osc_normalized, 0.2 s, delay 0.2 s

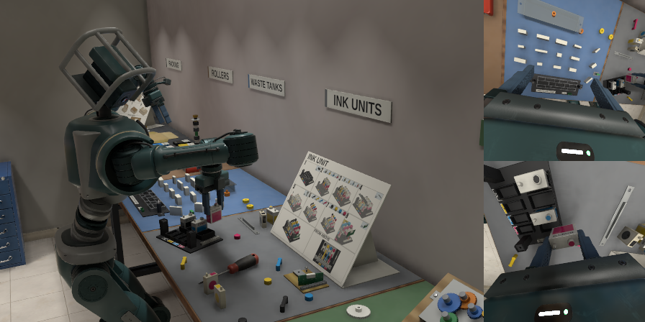R 330 -96 98, 0 1 -100, 93 37 0, 49. L 316 387 319, 33 -16 -93, -2 -99 16, 110. Base. Camera -214 -1623 703, 38 89 -27, 91 -40 -4

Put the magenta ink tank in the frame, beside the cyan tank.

[-0.035, -0.004, 0.019, 0.000, -0.004, -0.010, 0.33, 0.000, 0.000, 0.000, 0.000, 0.000, 0.000, -1.00, 0.000, 0.000, 0.000]
